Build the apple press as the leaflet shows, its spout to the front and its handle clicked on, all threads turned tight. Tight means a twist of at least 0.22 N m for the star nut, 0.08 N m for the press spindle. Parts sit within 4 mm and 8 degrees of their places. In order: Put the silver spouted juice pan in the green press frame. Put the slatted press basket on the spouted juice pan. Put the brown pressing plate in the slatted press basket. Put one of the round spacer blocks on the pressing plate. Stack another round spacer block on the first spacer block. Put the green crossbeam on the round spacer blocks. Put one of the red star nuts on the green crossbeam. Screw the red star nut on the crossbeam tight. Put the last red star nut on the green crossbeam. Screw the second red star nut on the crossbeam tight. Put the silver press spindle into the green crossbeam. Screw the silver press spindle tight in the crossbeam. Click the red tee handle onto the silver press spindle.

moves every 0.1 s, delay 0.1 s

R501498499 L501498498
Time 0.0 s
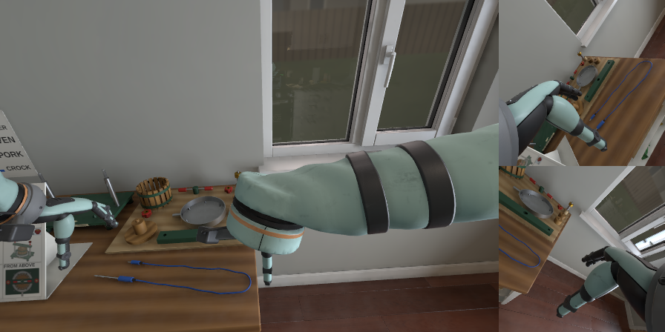C527 R506578315500600500525500597081t513490603i518589604m503590605e570516270 L422571320500600500475500403081t513510603i518411604m503411605e367558251 E515515

E509502
E531507
E563515
E595522
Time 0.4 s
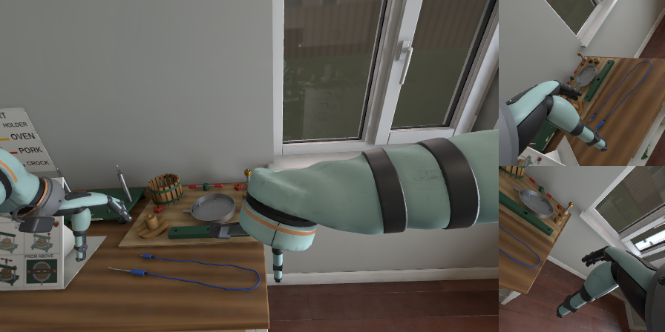C528 R516577314500600500536500593081t513490603i518589604m503590605e575516262 L434571328500600500464500407081t513510603i518411604m503411605e371557266 E522517

R500499498 L500498499 E622528
E637532
E640532
E630530
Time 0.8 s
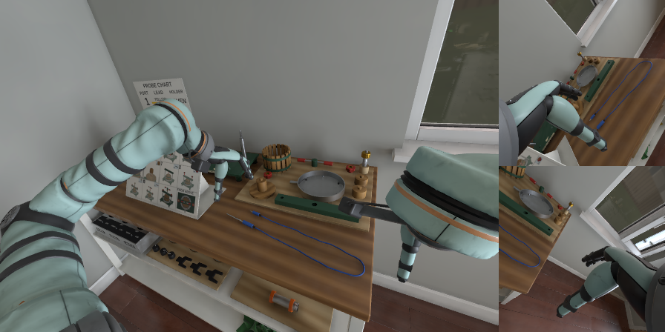C531 R562576291500600500580500559081t513490603i518589604m503590605e584514217 L500569348500600500420500440081t513510603i518411604m503411605e414556329 E554525

E609525
E577518
hold
hold
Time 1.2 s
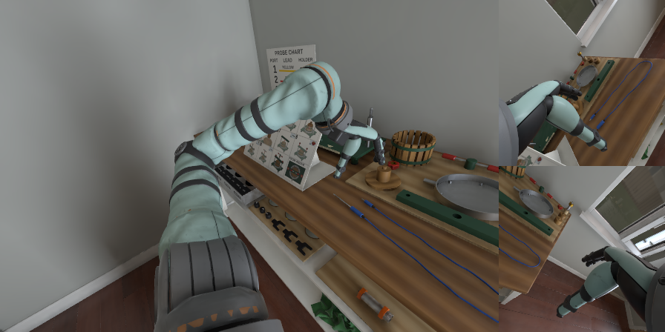C532 R583576262500600500597500523081t513490603i518589604m503590605e575514185 L548569338500600500403500476081t513510603i518411604m503411605e462555354 E577530

hold
hold
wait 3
E497500
E487500
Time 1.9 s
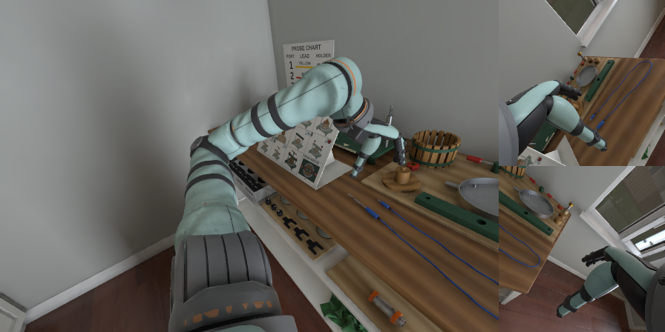C532 R584575261500600500598500521081t513490603i518589604m503590605e574514183 L551569337500600500402500478081t513510603i518411604m503411605e464555355 E578530

E469501
E446503
E423504
E401505
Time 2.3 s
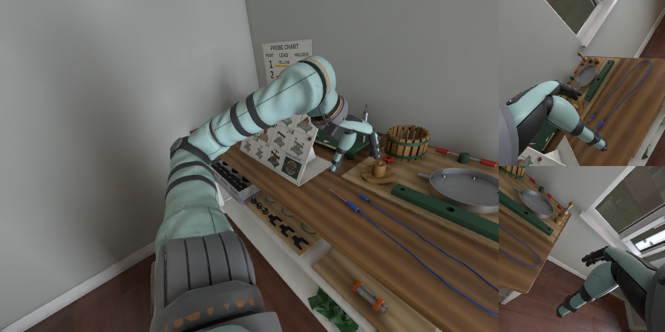C534 R578575274500600500593500537081t513490603i518589604m503590605e580513196 L532568344500600500407500463081t513510603i518411604m503411605e444554348 E569530

E381506
E363507
E348507
E336508
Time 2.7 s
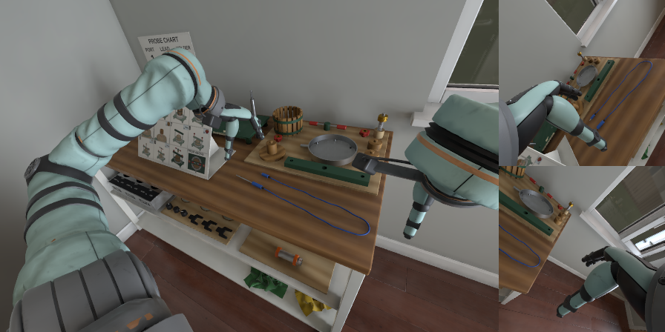C540 R548572303500600500568500574081t513490603i518589604m503590605e584510234 L477566347500600500433500426081t513510603i518411604m503411605e396552312 E543532

E327508
E322509
E321509
E323509
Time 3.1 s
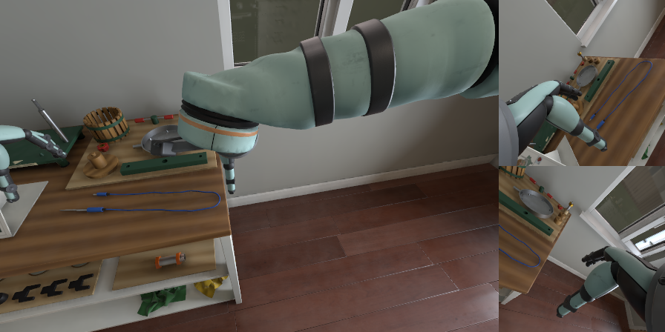C546 R482570316500600500500500600081t513490603i518589604m503590605e556508290 L400563300500600500500500400081t513510603i518411604m503411605e364550219 E500534

E329508
E338508
E351507
E366507
